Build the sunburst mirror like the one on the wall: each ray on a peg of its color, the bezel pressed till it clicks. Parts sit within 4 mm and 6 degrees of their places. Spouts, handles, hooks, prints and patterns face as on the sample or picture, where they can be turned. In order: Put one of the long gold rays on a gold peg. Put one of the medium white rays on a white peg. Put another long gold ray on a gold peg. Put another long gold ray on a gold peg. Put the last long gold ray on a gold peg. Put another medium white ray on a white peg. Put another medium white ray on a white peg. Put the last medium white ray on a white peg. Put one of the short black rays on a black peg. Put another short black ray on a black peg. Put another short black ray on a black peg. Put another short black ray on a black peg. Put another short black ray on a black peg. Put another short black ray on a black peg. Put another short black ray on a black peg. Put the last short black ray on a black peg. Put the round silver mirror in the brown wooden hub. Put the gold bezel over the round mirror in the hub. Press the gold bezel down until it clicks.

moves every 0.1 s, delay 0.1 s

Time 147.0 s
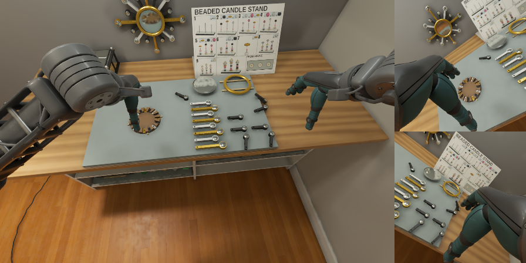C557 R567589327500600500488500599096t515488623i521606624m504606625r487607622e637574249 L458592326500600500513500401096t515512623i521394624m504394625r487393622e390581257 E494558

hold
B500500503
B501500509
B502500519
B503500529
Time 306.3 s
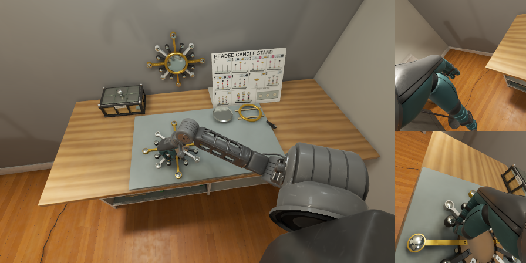C553 R469677345508599491404510527000t515536624i516557626m507544565r490542557e571641311 L397592243500600501593500462096t515512623i521394624m504394625r487393622e423581150 E432554

R500507500
R499504501
R497502501
R499502500501500503500
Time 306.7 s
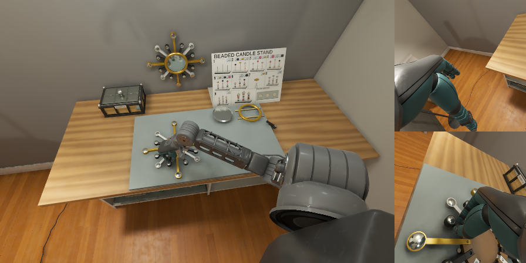C553 R469680345508599492404510526000t515536624i516557626m507544565r490542557e571642311 L397592243500600500593500462096t515512623i521394624m504394625r487393622e423581150 E432554

R502504499504500507500
R504506498507501509500
R503507497508501508500t500506498i501494498
R501504498505500505500t500502499i500498499
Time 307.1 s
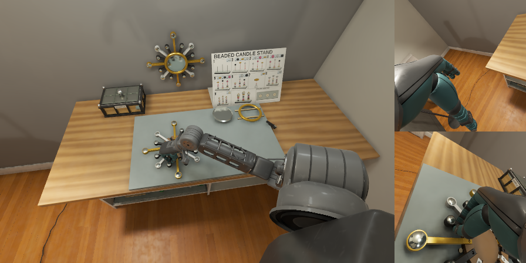C553 R469682345499600499404500527000t515536624i516557626m507544565r490542557e575642307 L397592243500600500593500462096t515512623i521394624m504394625r487393622e423581150 E432554

Rt501499500i500501500
Rt501497500i500503500
Rt500495500i499505500
R500500500t500496500
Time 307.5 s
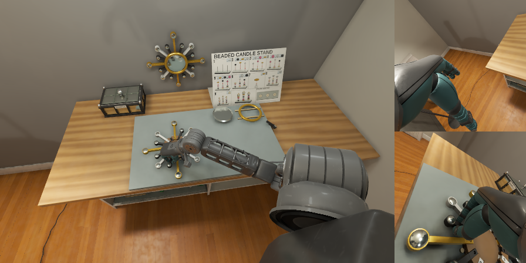C553 R470682345497600502404496527003t516534624i516559626m507544565r490542557e577642304 L397592243500600500593500462096t515512623i521394624m504394625r487393622e423581150 E432554

Rt500498500m500499503r500499503
Ri500501500m500499505r500499505
Rr500499506
Rt499500500r500499505
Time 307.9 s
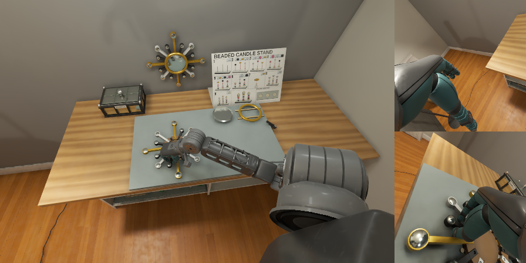C553 R470682345497600502404496527007t516531624i515563626m507543568r490541561e577642304 L397592243500600500593500462096t515512623i521394624m504394625r487393622e423581150 E432554

Rm500500502r500499504
Rm500500502
Rm500500502
Rm500500502
R500497500m500500502
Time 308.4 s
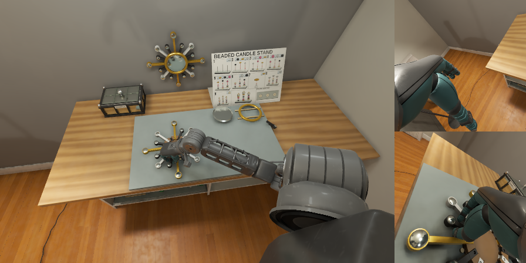C553 R470682345497600502404496527007t515531624i515563626m507543571r490540566e577642304 L397592243500600500593500462096t515512623i521394624m504394625r487393622e423581150 E432554

R500492500m500500502
R500485500m499500502
R500480500
R504482502500501500500t500498500i499502500m500501501
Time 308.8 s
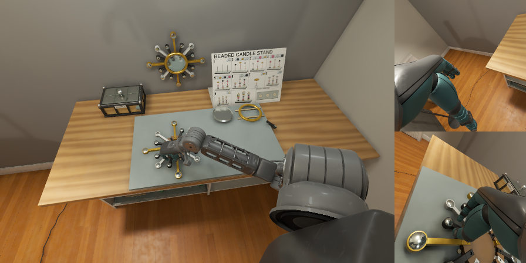C553 R470678345497600502404496527007t515531624i515563626m506543574r490540566e577642305 L397592243500600500593500462096t515512623i521394624m504394625r487393622e423581150 E432554

R510489505499504500500
R522496510497508499500i500502500
R536498516496512499500
R548498521495515499500
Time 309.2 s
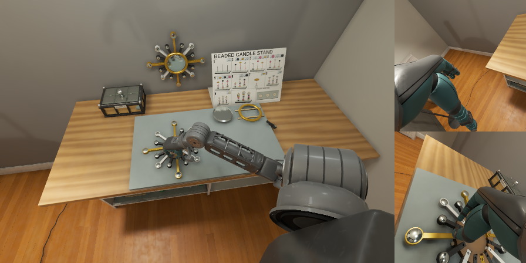C553 R475674347497600499406497534010t515529624i515565626m507544574r490540566e580641305 L397592243500600500593500462096t515512623i521394624m504394625r487393622e424581150 E432554

R555498524494518500500e528494476
R559499525493520500500e525494474
R560499526493520500500e523493475
R561499526493520500500
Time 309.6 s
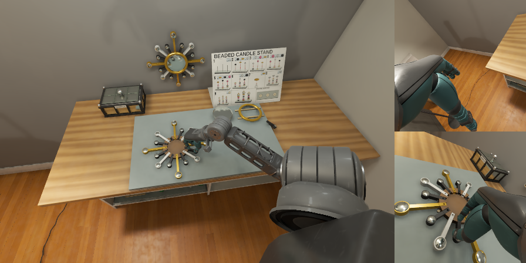C554 R499679350496600492417501556010t515529624i515565626m507544574r490540566e593644290 L400598236500600501593500463096t515512623i521394624m504394625r487393622e427587143 E432554

R560499526493520501500
R560500526493520501500
R560501526494520502500
R561501526494520502500
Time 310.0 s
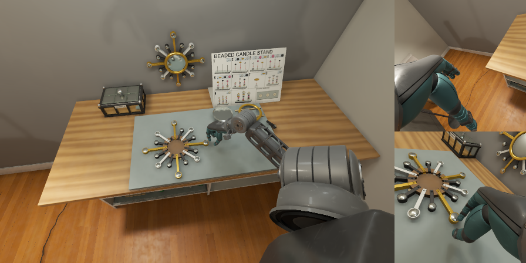C554 R523679360491598484436506576010t515529624i515565626m507544574r490540566e600641281 L400598236500600501593500463096t515512623i521394624m504394625r487393622e427587143 E432554

R561502525494520503500e518485492
R561502525494520503500e519483497
R561502526494520503500e514488497
R560503525494520504500
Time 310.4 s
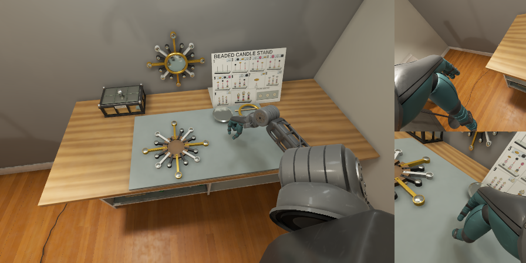C553 R546673377481596480460511591010t515529624i515565626m507544574r490540566e605630283 L397592243500600501593500462096t515512623i521394624m504394625r487393622e423581150 E432554

R560503524495520504500
R562503524496520504500
R562504525496520505500e497502504
R561505524496520505500e496503509
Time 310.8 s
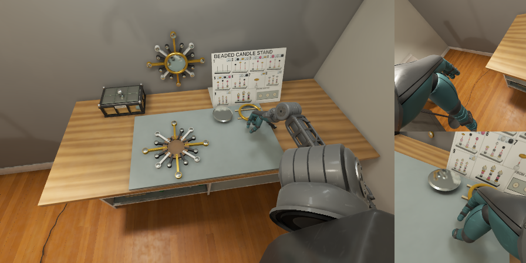C554 R572680380469593480485516598010t515529624i515565626m507544574r490540566e609634277 L400598236500600501593500463096t515512623i521394624m504394625r487393622e427588143 E432554

R559505524496520505500
R557504522497519505500
R550504520498517504500
R538505515499513503500
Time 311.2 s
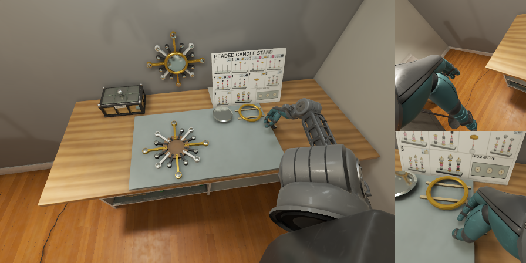C554 R595681390456589486510521597010t515529624i515565626m507544574r490540566e608634282 L400598236500600501593500463096t515512623i521394624m504394625r487393622e427588143 E432554

R525505510499509502500
R515503506500505501500
R506502502500502500500
hold
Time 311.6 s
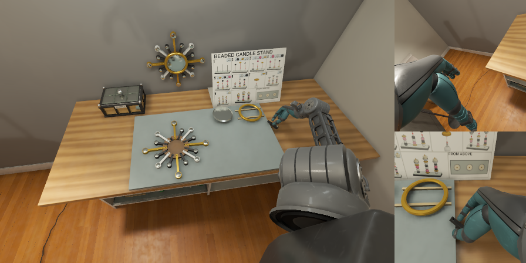C554 R605683394452587490520522595010t515529624i515565626m507544574r490540566e608634286 L400598236500600501593500463096t515512623i521394624m504394625r487393622e427588143 E432554

hold
R500500500
R501500500500501499500
R501501500499504497500
